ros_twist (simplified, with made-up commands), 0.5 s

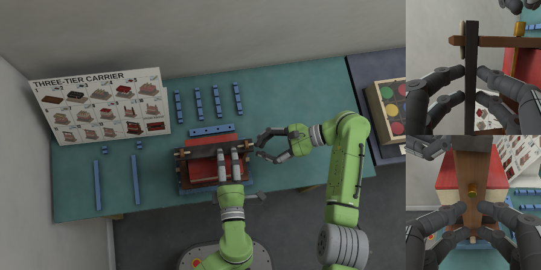R 484 -130 196, 2 86 -50, 100 0 3, 11, tips 18 -15 146, 18 12 145, -18 12 146, -18 -12 145. L 467 -20 269, 98 -7 -16, -16 -1 -99, 12, tips 18 10 145, 18 -17 147, -18 -18 146, -18 10 146. Base. Camera 268 67 1235, 26 -3 -96, -14 -99 -1

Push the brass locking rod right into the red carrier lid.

right_twist: {linear: {x: 0.000, y: 0.000, z: 0.000}, angular: {x: 0.00, y: 0.00, z: 0.00}}
right_gripper: {position: 0.027}
right_thumb: {thumb_x: 0.000, thumb_y: 0.000, thumb_z: 0.000}
right_index: {index_x: 0.000, index_y: 0.000, index_z: 0.000}
right_middle: {middle_x: 0.000, middle_y: 0.000, middle_z: 0.000}
right_ring: {ring_x: 0.000, ring_y: 0.000, ring_z: 0.000}
left_twist: {linear: {x: 0.000, y: 0.000, z: 0.000}, angular: {x: 0.00, y: 0.00, z: 0.00}}
left_gripper: {position: 0.032}
left_thumb: {thumb_x: 0.000, thumb_y: 0.024, thumb_z: 0.002}
left_index: {index_x: 0.000, index_y: -0.017, index_z: 0.001}
left_middle: {middle_x: 0.000, middle_y: -0.020, middle_z: 0.003}
left_ring: {ring_x: 0.000, ring_y: 0.027, ring_z: 0.002}
cmd_vel: {linear: {x: 0.000, y: 0.000}, angular: {z: 0.000}}
